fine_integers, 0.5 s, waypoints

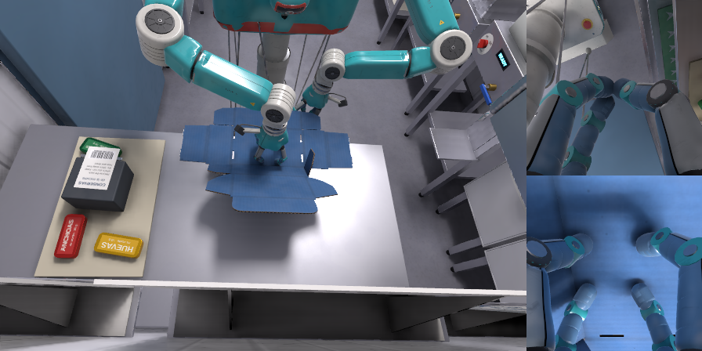R 469 -53 915, 0 0 -100, -65 76 0, 47, tips 0 -30 124, 31 0 123, 0 30 123, -30 0 123. L 278 92 847, 6 -16 -98, 92 39 -1, 4, tips 0 8 123, 9 0 124, 0 -9 124, -99 0 106. Base. Camera 905 -158 1649, -44 10 -89, 6 99 8
46930,-5342,91537,-10931,29398,52,4686,0,-3044,12350,3056,0,12292,0,2982,12315,-3036,0,12329,27815,9227,84735,16490,25060,-1593,364,0,803,12292,926,0,12359,0,-901,12356,-9903,0,10585,0,0,0

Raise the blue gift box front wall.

46729,-5424,90967,-10945,29454,99,4932,0,-3083,12380,3349,0,12365,0,3182,12415,-3135,0,12326,29030,8887,91118,16253,25380,-1448,292,0,868,12245,797,0,12318,0,-820,12363,-10122,0,10343,14,2,-4
